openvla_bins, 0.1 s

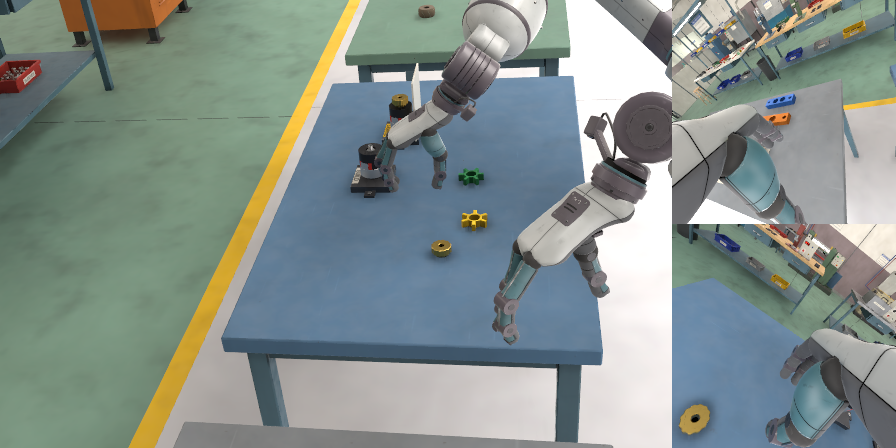R 157 -86 1728, 11 83 54, -98 1 20, 65, tips 21 15 153, 30 100 155, 6 100 154. L 274 102 1099, 12 84 54, 91 -31 28, 119, tips 22 14 152, 30 -130 154, 6 -130 154. Base. Camera 1845, -11 -84 -54

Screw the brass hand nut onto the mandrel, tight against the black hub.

134 139 117 127 126 128 139 128 128 128 128 128 128 128 128 128 128 128 128 128 128 128 255 128 128 128 128 128 128 128 128 128 128 128 128
